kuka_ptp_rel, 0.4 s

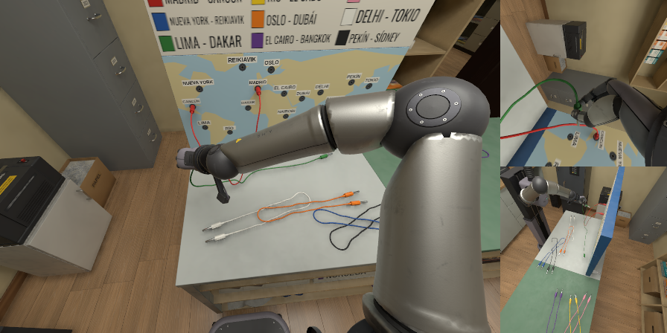R joints 132 17 51 113 -143 -26 47, 514 106 185, 70 -3 -71, 13 99 8, 3, tips 13 28 104, 13 50 105, 6 38 53, -8 37 47. Torso joints 769. Base. Head -6 49. Camera 128 -9 589, 66 -7 -75, -10 -99 0

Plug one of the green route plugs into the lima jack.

PTP_REL {A1 -15.37, A2 0.44, A3 4.55, A4 -23.43, A5 0.17, A6 21.27, A7 -14.18}
GRIP(0.0)
